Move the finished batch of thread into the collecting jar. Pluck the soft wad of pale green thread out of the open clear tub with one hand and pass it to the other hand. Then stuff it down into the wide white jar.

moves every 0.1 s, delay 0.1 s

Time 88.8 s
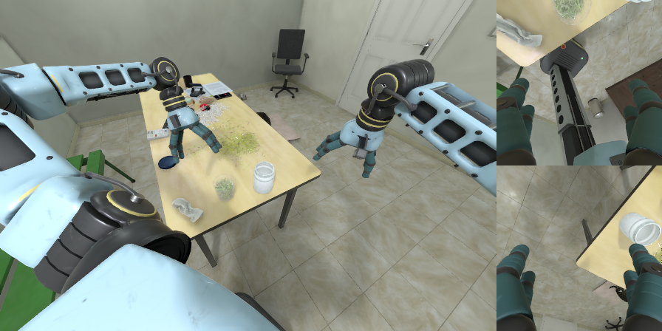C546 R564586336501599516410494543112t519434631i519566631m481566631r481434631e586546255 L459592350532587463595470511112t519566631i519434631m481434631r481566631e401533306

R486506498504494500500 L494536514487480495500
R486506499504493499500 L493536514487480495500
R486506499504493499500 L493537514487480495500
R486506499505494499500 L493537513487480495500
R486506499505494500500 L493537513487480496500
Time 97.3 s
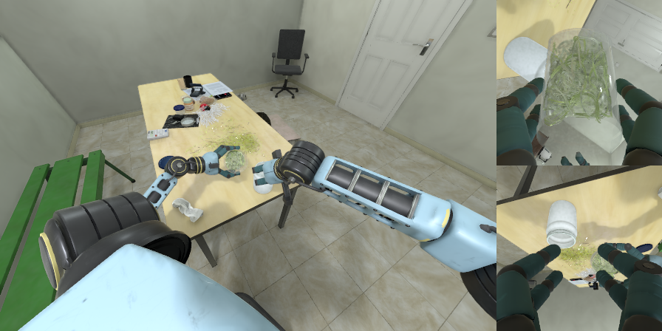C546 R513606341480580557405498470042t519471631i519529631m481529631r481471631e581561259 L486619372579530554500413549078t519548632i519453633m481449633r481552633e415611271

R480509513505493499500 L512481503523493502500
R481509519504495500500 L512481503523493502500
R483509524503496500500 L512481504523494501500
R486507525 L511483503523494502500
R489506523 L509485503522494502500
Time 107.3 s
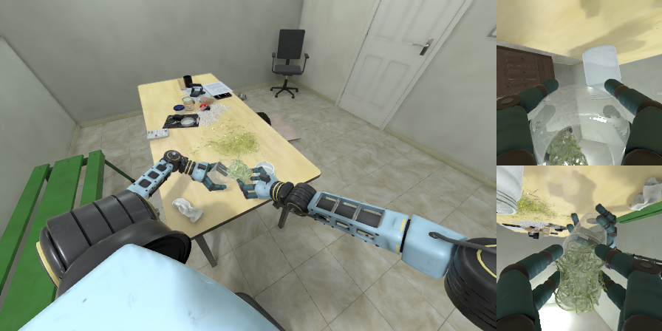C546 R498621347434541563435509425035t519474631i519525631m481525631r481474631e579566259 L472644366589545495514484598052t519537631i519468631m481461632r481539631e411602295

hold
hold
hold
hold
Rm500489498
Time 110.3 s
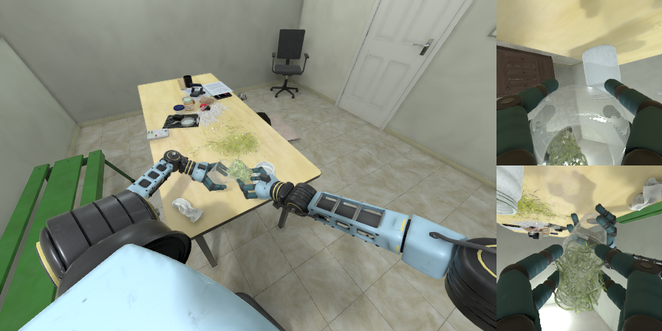C546 R498621347434541563435509425035t519474631i519525631m481526631r481474631e579566259 L473644366589545495514484598052t519537631i519468631m481461632r481539631e411602294

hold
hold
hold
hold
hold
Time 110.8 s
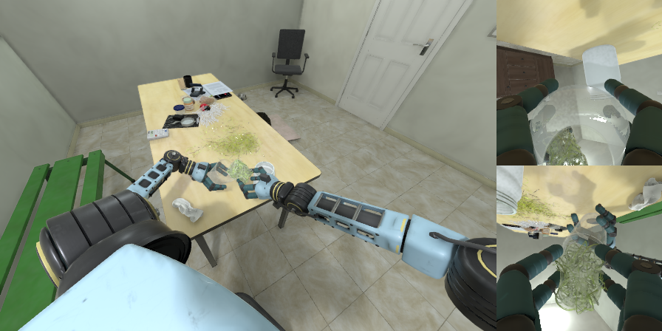C546 R498621347434541563435509425035t519474631i519525631m481526631r481474631e579566259 L473644366589545495514484598052t519537631i519468631m481461632r481539631e411602294

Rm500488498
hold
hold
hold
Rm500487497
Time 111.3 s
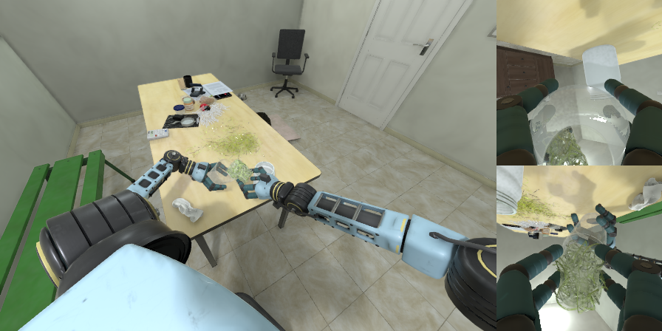C546 R498621347434541563435509425035t519474631i519525631m481527632r481474631e579566259 L473644366589545495514484598052t519537631i519468631m481461632r481539631e411602294

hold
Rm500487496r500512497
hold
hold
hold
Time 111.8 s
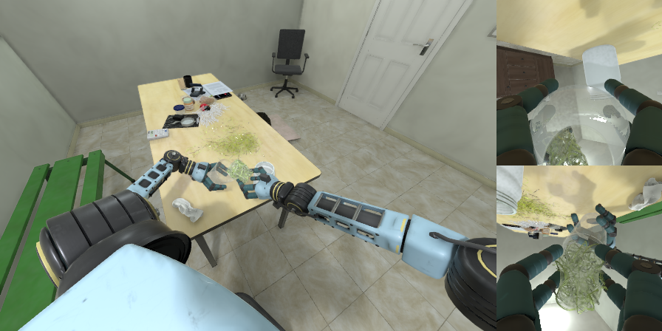C546 R498621347434541563435509425035t519474631i519525631m481526631r481474631e579566259 L473644366589545495514484598052t519537631i519468631m481461632r481539631e411602294

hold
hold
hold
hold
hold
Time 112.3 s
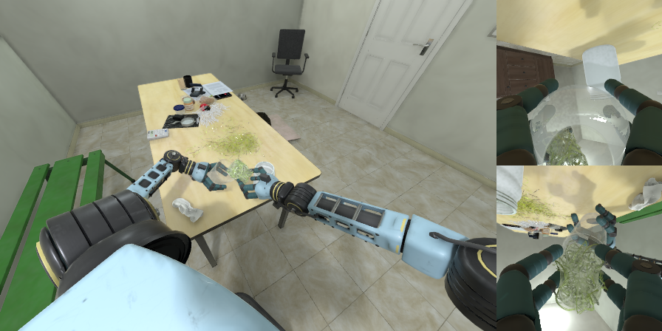C546 R498621347434541563435509425035t519474631i519525631m481526631r481474631e579566259 L473644366589545495514484598052t519537631i519468631m481461632r481539631e411602294

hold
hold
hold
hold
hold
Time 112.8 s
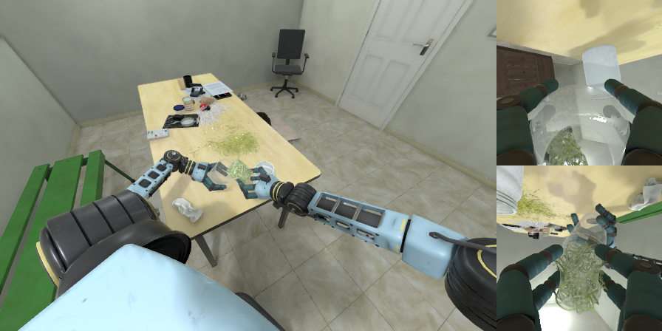C546 R498621347434541563435509425035t519474631i519525631m481526631r481474631e579566259 L473644366589545495514484598052t519537631i519468631m481461632r481539631e411602294

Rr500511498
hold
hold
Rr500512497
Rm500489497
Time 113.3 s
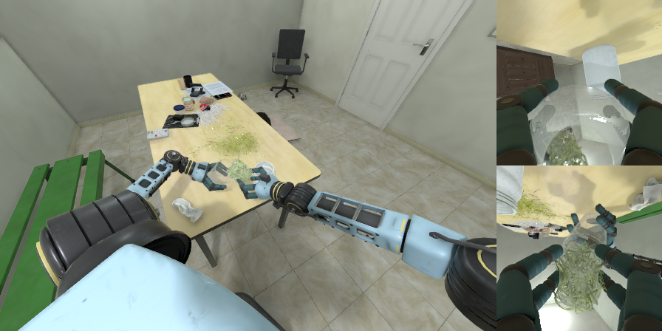C546 R498621347434541563435509425035t519474631i519525631m481525631r481473631e579566259 L473644366589545495514484598052t519537631i519468631m481461632r481539631e411602294

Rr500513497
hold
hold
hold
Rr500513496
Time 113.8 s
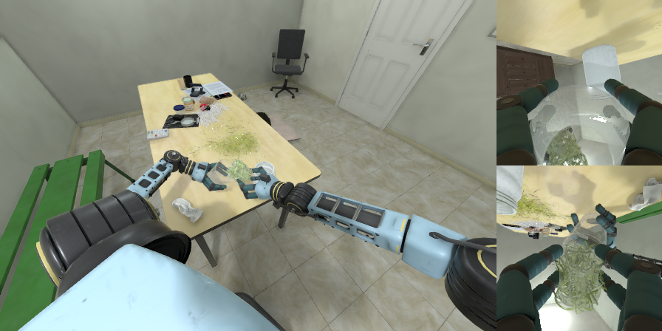C546 R498621347434541563435509425035t519474631i519525631m481526631r481473631e579566259 L473644366589545495514484598052t519537631i519468631m481461632r481539631e411602294

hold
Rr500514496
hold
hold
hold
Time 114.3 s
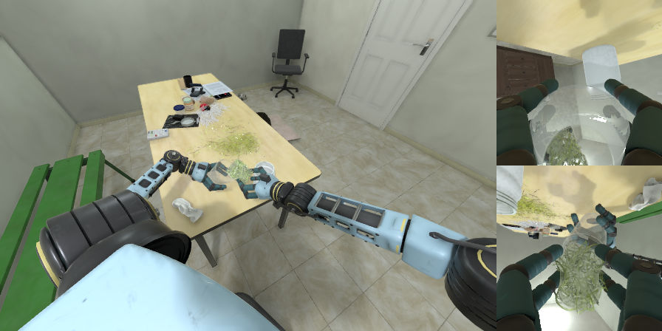C546 R498621347434541563435509425035t519474631i519525631m481526631r481474631e579566259 L473644366589545495514484598052t519537631i519468631m481461632r481539631e411602294

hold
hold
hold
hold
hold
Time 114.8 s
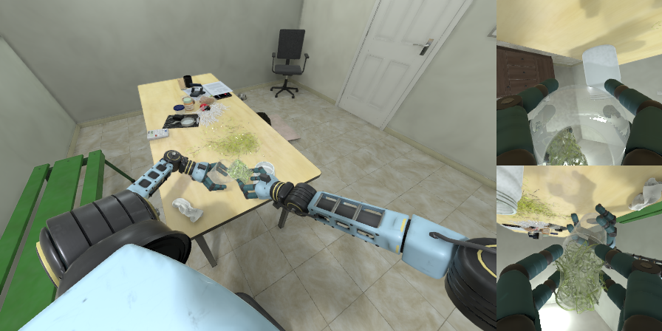C546 R498621347434541563435509425035t519474631i519525631m481526631r481474631e579566259 L473644366589545495514484598052t519537631i519468631m481461632r481539631e411602294

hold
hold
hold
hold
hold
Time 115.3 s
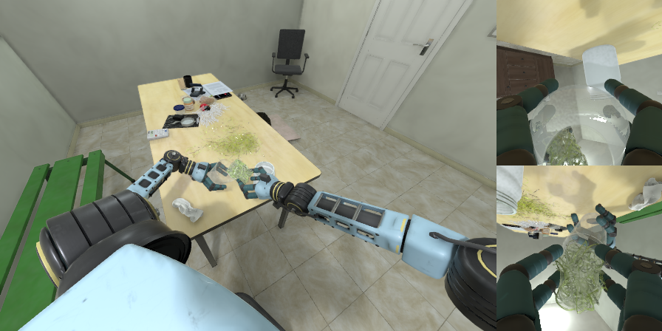C546 R498621347434541563435509425035t519474631i519525631m481526631r481474631e579566259 L473644366589545495514484598052t519537631i519468631m481461632r481539631e411602294

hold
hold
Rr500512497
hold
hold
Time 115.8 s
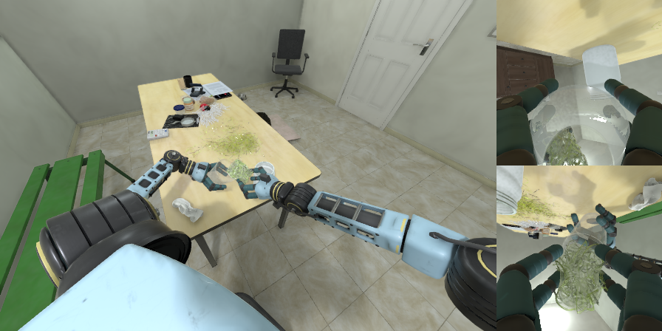C546 R498621347434541563435509425035t519474631i519525631m481526631r481474631e579566259 L473644366589545495514484598052t519537631i519468631m481461632r481539631e411602294

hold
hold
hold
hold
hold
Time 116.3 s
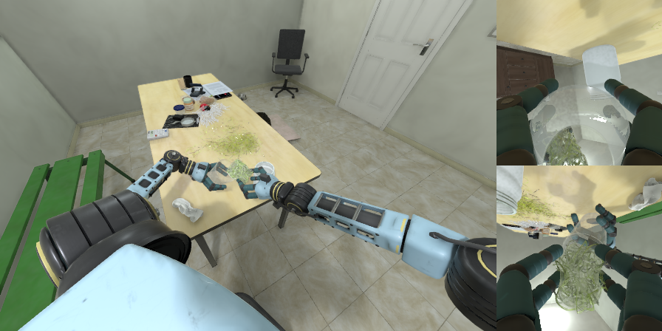C546 R498621347434541563435509425035t519474631i519525631m481526631r481474631e579566259 L473644366589545495514484598052t519537631i519468631m481461632r481539631e411602294

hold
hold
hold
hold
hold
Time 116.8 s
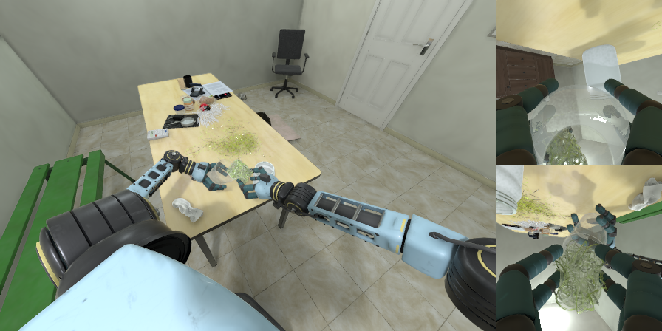C546 R498621347434541563435509425035t519474631i519525631m481526631r481474631e579566259 L473644366589545495514484598052t519537631i519468631m481461632r481539631e411602294

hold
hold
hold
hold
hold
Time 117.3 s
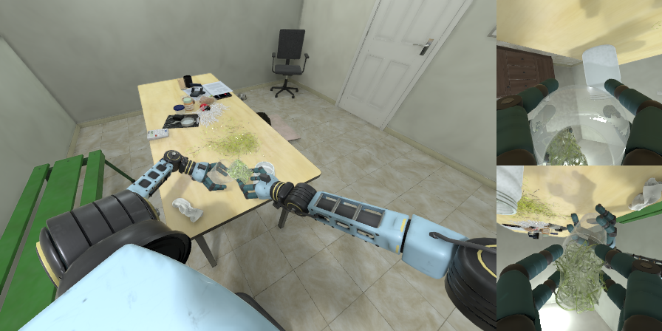C546 R498621347434541563435509425035t519474631i519525631m481526631r481474631e579566259 L473644366589545495514484598052t519537631i519468631m481461632r481539631e411602294

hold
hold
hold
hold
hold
